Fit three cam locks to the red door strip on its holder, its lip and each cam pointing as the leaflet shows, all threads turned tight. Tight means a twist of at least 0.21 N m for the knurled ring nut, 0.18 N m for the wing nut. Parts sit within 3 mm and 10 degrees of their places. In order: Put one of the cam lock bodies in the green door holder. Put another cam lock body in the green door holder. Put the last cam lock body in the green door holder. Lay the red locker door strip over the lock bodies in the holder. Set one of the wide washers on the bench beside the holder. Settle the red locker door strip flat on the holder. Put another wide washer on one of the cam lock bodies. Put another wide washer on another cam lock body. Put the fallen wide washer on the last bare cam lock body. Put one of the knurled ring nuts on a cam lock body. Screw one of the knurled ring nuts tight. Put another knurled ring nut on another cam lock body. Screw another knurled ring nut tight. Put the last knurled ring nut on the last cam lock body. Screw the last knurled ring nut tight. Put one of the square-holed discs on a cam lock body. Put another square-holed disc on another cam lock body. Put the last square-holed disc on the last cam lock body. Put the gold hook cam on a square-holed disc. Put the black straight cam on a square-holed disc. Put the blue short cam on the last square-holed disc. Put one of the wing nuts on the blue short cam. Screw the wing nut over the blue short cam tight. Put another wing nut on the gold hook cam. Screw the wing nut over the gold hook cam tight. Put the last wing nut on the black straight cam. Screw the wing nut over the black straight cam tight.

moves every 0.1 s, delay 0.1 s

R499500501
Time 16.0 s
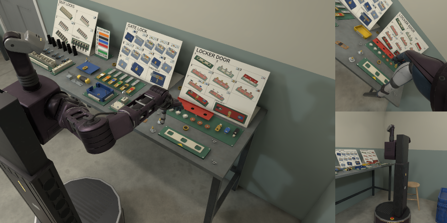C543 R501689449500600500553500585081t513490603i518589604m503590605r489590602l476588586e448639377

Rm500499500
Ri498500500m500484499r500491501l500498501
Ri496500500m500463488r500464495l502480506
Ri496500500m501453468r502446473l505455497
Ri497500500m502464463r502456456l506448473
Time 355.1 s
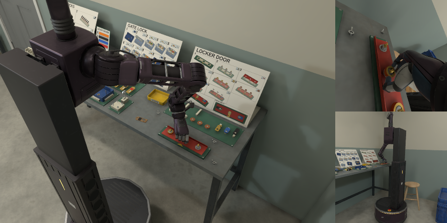C543 R519743462500600500523500403018t514518590i514561592m505536562r492534555l482533550e523643453

R499500500500513500500
R499500500500532500500i501495500
R499500500500550500500t500500499i500499500
R499500501500561500500t500503499i500497499m500500498r500500499l500501498
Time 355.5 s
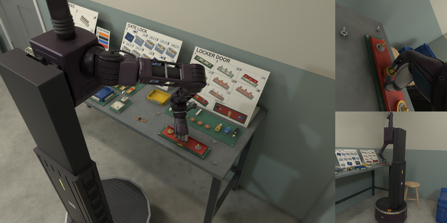C543 R518743462500600500493500400014t514520591i515558592m505536562r492534555l482533550e523645450

R499500501500563500500t501506498i501494497m500500497r500500497l501500498
R499500501501563500500l501500498
R500499501501564500500t502507498i501493497m500500497l501500498
R500499500501564500500m500500497r500500498
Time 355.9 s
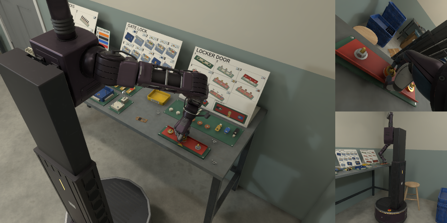C543 R518743463500600500420500440013t513521590i515557591m505537559r492534553l483533548e524648439

R500499500500563500500r500500498l500500498e503498462
R500500500500563500500i501493498m500500497r500500498l500500498
R500499500501564500500
R499499500501564500500m500500498r500500498l500500498
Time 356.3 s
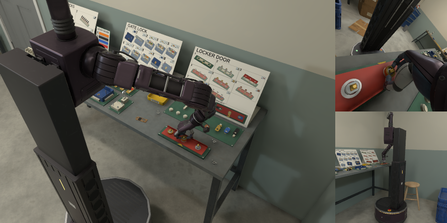C543 R519743463500600499403500522013t514521590i515557591m505537556r492533550l482533546e524647423

R499499500501564500500m500500498
R499499500501563500500
R499499500501563500500m500501498r499501499l500501499
R498500500500562500500
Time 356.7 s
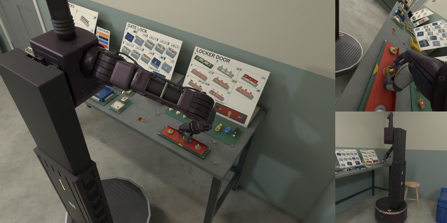C543 R520743463500600500454500589013t514521590i515557592m505537554r492533549l482533544e522644407

R498500500500562500500
R498499500500562500500e482517474
R499499500500561500500r500501499l500501499
R499499500501542500500
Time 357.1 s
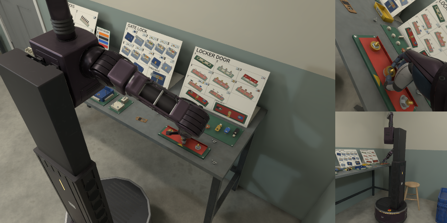C543 R520743462500600500537500593014t514521590i515557592m505538553r491534548l482534544e515649397

hold
R499500501500504499500
hold
hold
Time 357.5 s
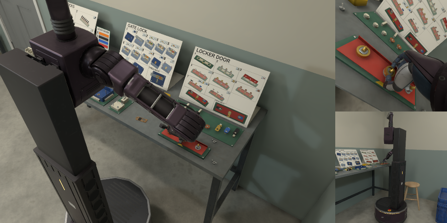C543 R520743462500600500560500580014t514521590i515557592m505538553r492535547l482535543e514651397

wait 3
R499500502
R499500503
hold
hold
R499499502500495500500t500504499i500496499r500501500
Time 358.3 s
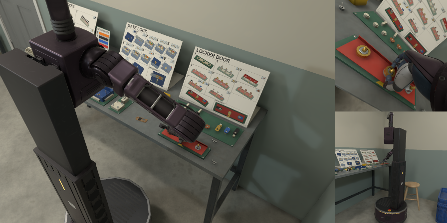C543 R519743462500600500560500580014t514521590i514557592m505538553r492535547l482535543e514651397

R499498503500487500500t500501500i500499500r500501500
R500498503500468500500t500498500i500502500r500499500
R499498502500451500500t500497500i500503500r500499500
R500498502500446500500
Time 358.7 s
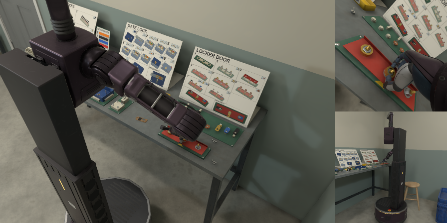C543 R519743463500600500534500594016t514519591i514558592m505538553r492535547l482535543e516647398

R501498502500450500500
R501498502500451500500
R500499501500445500500t499500499e513495535
R500500500499439500500
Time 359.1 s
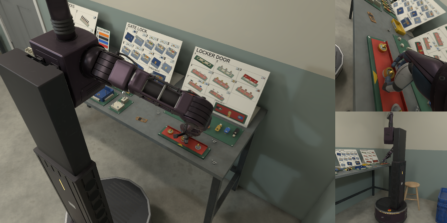C543 R519742463500600501465499594019t515517591i514560592m505538553r492535547l482535543e523642410

R499501499498436500500
R499500500498435500500
R499500500499435500500t500501500m500499503r500500502l500499502
R499500499499436499500i500500499m500500505r500499505
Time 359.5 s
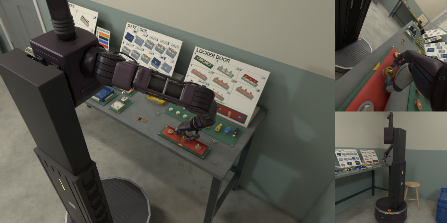C543 R519742464500600501406499533019t513518590i514560592m505538553r492535547l482535543e525645426

R499500499499435499500m500500505l500500504
R499499499499435499500m500500505l500500503
R499499500499435500500m500500505r500500502l500499502e495496541
R499499500499435500500m500499504r500500502l500500502
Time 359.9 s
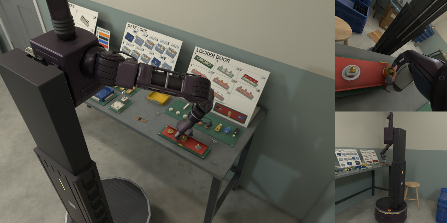C543 R519743463500600501415500448017t513519590i514560591m505537559r492534552l482534547e524646442

R499499499499435499500
R499500498499436499500m500500501r500500502l501499503
R499501499500439499500r500500502e497497515
R499502500500448500500l500500501
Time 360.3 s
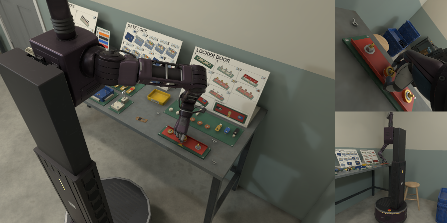C543 R519743462500600500486500401017t513519590i514560591m505536562r492534554l482533549e523643452

R499502500500469500500l500500501
hold
hold
hold
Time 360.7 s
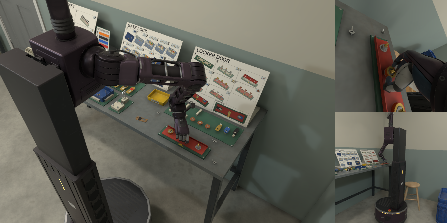C543 R519743462500600500523500403017t513519590i514560591m505537562r492534556l482533551e522643454

hold
R498499500l500500499
R498499499
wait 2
R499499500500505500500i500498500
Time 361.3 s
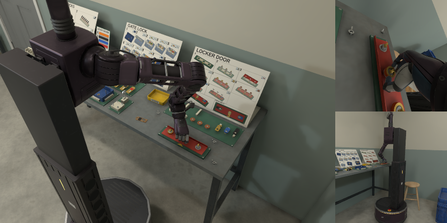C543 R519743462500600500523500403017t513519590i514560591m505537562r492534556l482533550e522643453

R499500500500513499500i500495500
R499500500500532499500
R499500500500550500500i500499500
R499500500500560500500t500503500i500499499r500500499
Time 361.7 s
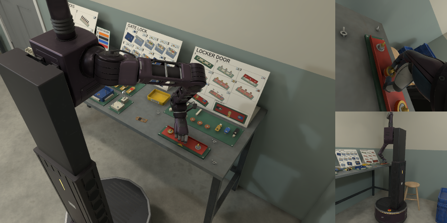C543 R519743462500600500493500400016t513519590i514557592m505537562r492534556l482533550e523645450

R499500501500562500500t501505499i501496498m500500497r500500498l500500498
R499499501500563500500t501507499i501494498r500500497l501500498
R500499501501563500500
R500499500501563500500t502507498i501493498m500500497r500500498l501501498
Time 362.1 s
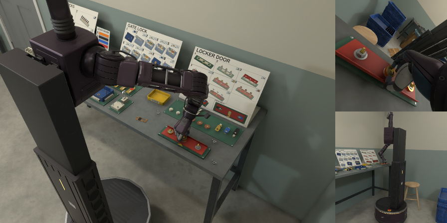C543 R518743463500600499420500440014t513520590i515557591m505537560r492534553l482533548e524648440

R500500500501563500500r500500498
R500500500500563500500m500500497r500500498l500500498e502495459
R500500500500563500500m500500497r500500498l500500498
R500500500500563500500
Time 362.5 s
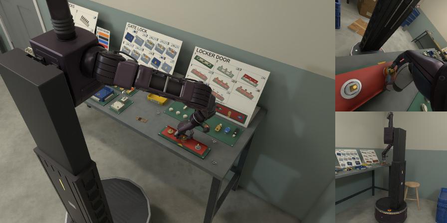C543 R519743463500600500403500523013t514521590i515557591m505537557r492534551l482533546e524646424

R499499499501563500500m500500498r500500498l500500498
R499499499501564500500
R499499500501562500500m500501498r500501498l500501499
R498500500500559500500
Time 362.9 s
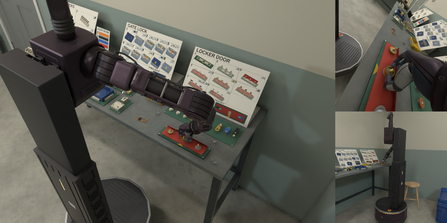C543 R520743463500600500456500590013t514521590i515557592m505537554r492533549l482533544e522644407

R498500500500555500500
R498500500500555500500e482516473
R499499500500558500500r499501499l500501499
R498499500500546499500
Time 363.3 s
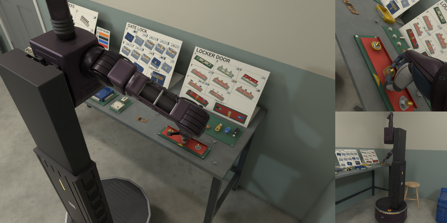C543 R520743462499600500532500595014t514521590i515557592m505538553r492534548l482535544e515649397

R498499501500525499500
hold
hold
hold
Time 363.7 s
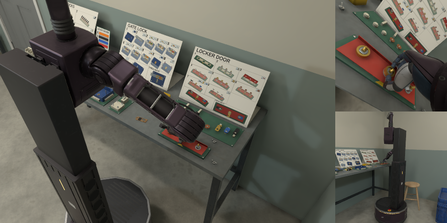C543 R520743462500600500560500580014t514521590i515557592m505538553r491535547l482535543e514651397

hold
hold
R499500503
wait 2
R499498503500495500500t501505498i501495498r500501500
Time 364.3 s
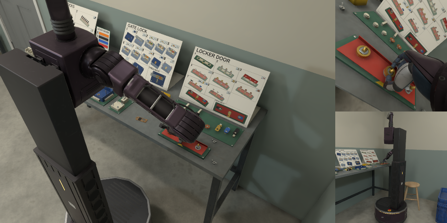C543 R519743462500600500560500580014t514521590i514557592m505538553r491535547l482535543e514651397

R499497503500488500500t500501500i500498500r500501500
R499497503500469500500t500499500i500501500r500499500
R499498502500452500500t500497500i500503500r500499500
R499499502500448500500
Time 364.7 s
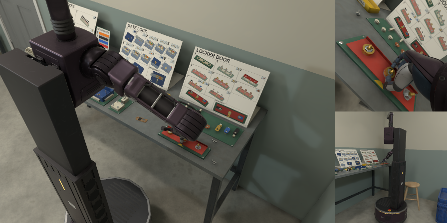C543 R519743463500600500526500597016t514519591i514558592m505538553r491535547l482535543e516648398

R501499502501453500500
R501499502501455500500e516487530
R500499501500449500500e513494532
R499500500498441500500t498501499
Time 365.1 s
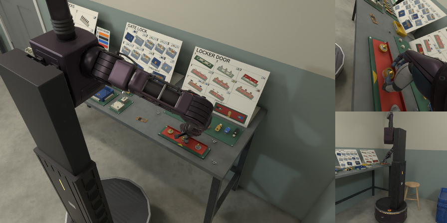C543 R519742464500600502460498592019t515517591i514560592m505538553r491535547l482535543e522643409

R500500500498437500500
R500500500498436500500
R499500500499436500500
R498500499499436500500m500499504r500500502l500499501
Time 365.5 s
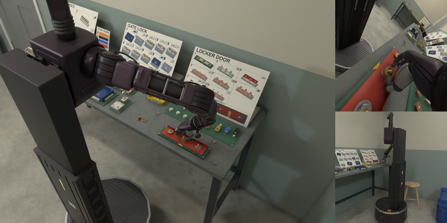C543 R519742464500600501404499529018t513518590i514560592m505538553r491535547l482535543e525645425

R498500499499436499500t501500500m500498506r500499505l501498504
R499500499499435499500m500499506r500499504l500499503
R499499500499435499500m500500505l500499505
R499499500499435499500m500501504r500500502l500499503e496495538
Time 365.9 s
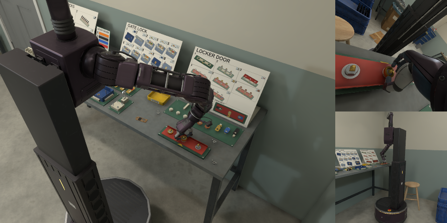C543 R519742463500600501417500444017t514518590i514560592m505536559r491534551l482534546e524647441

R499499499499435499500m500500503l501499503
R499499499499435499500r500500502
R499501499499439500500r500500502
R499502499499443500500l500500501e497497512
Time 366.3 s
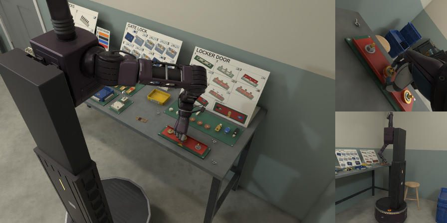C543 R519742463500600500490500401018t514518590i514560592m505536562r492534554l482533549e523643452

R499502499500463500500r500500502
R499500500500484499500r500500501
R499500500500497499500
hold
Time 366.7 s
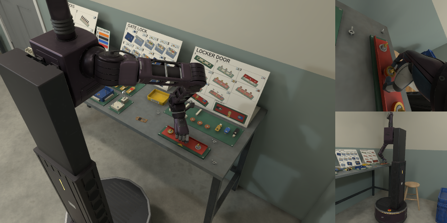C543 R519743463500600500523500403018t514518590i514560592m505536562r492534555l482533550e522643453

R499500500500500500500
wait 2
R499499500
hold
R499499499
R499499498
hold
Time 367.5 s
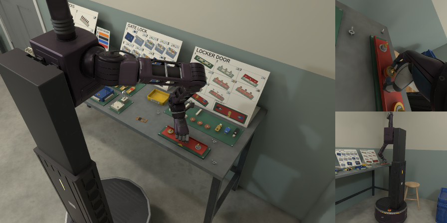C543 R519743462500600500523500403018t514518590i514560592m505536562r492534555l482533550e523643453

hold
hold
R499500500500505500500t501505501i500495500
R499500500500513500500
R499500500500532500500t500503500i500495499
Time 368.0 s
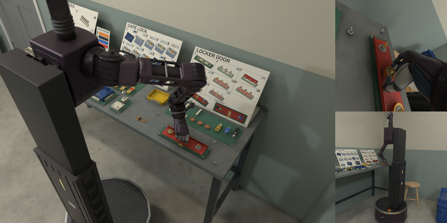C543 R519743462500600500518500402015t514520591i514558592m505536562r492534555l482533550e523644452

R499500500500550500500t500500499i500498499
R499500501500560500500t501503498i501496498m500500499r500500499l500500499
R499500501500563500500t501506498i501494497m500500497r500500497l501500498
R499500501500564500500t501507498
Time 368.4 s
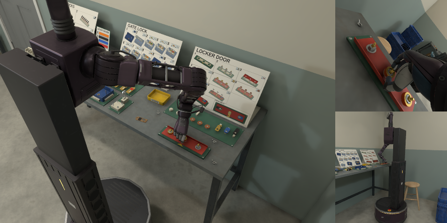C543 R518743462500600499443500418014t513520590i515557592m505536561r492534554l482533549e523647445

R500500501501563500500t501507498i501492497m500500497l501500498
R500500501501564500500m500500497r500500498l501500498
R500500501500563500500r500500498
R500500501500563500500m500500497r500500498l500500498
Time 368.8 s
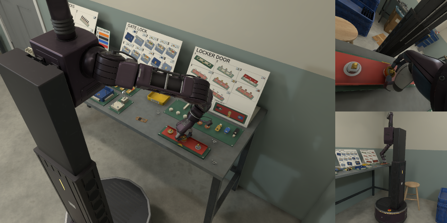C543 R519743463500600500402500480013t513521590i514557592m505536558r492533552l483533547e524648431

R500500501501563500500e500492457
R500500500501564500500m500500497r500500498l500500498
R500500500500564500500
R500499500500564500500
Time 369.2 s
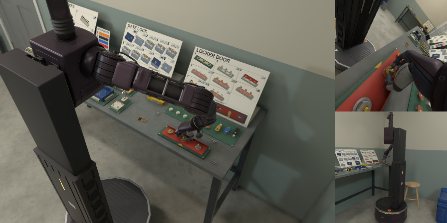C543 R519743463500600500421500562013t514521590i514557592m506536555r492533550l482533545e523645415

R500499501501563500500m500501499r500501498l500501499
R500500500501560500500
R500500500500556500500
R499500500499556500500e483515474
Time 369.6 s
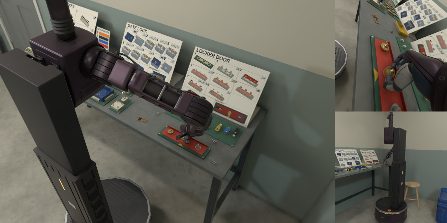C543 R519743463500600500503500600014t514521591i514557592m505537553r492534548l482534544e519646401

R500500500500559500500
R499499500501547499500
R499499500501525499500m500501499r500501499l500501499
hold
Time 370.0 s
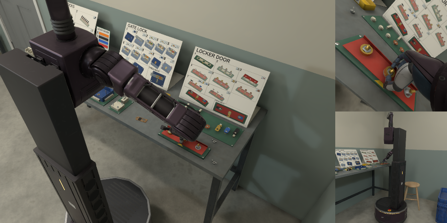C543 R519743462500600500558500581014t514521591i514557592m505537553r492534548l482534544e514651397

hold
R499500501500499500500r499501500
R500499501500495500500t501503499i501496499
R500498501500487500500t500499500i500501500r500499500
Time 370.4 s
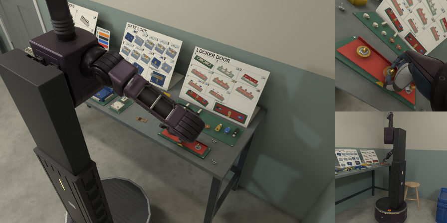C543 R519743462500600500560500580014t514521591i514557592m505538552r492535547l482535543e514651397

R499497502500468500500t500497500i500502500r501499500
R499498502499450500500t499497500i500503500
R499499501500446500500i500502500
R500498502501450500500t499500500i499502500m500500501l500500501
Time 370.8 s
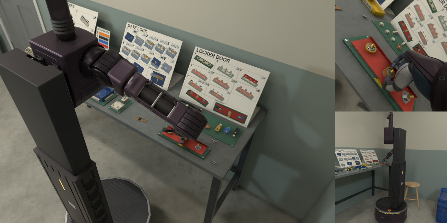C543 R519743463500600499515500599018t514518591i514559592m505538552r492535547l482535543e518646400

R500498501501451500500t500501500m500499504r499500503e516488531
R500499501500445500500m500500505r499499503l500498504
R498501499498439500500m500500505r500499506l500499503
R498500500498436500500m500500505l501498503
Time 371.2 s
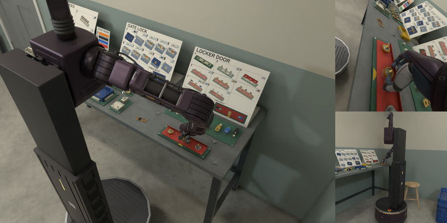C543 R519742463500600502437499578018t514518591i514561592m505538557r492534551l482533546e524643413

R498499500498436500500m500499504l501499502
R498499500499436500500m500499503r500500502l501499502
R498500500499435500500m500499502
R498500500499435500500l500500501
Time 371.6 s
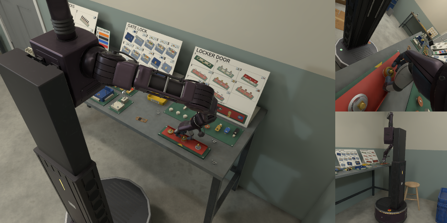C543 R519742463500600501401500512018t514519591i514561592m505537561r492533554l482532548e525646430

R499500500499435499500r499500501l500500501
R499499500499435499500i500499499
R498499500499436499500
R498499500499435500500l500501501e496492531
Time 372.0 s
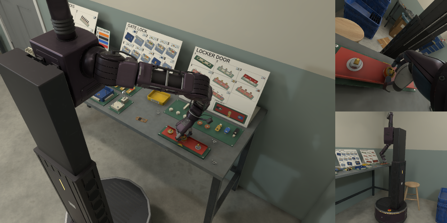C543 R519742462500600500428500431017t514519591i514560592m505536562r491533555l482532549e524645445

R498500499499436500500
R499501500500439500500e496497519
R499502500500449500500
R498502500500469500500
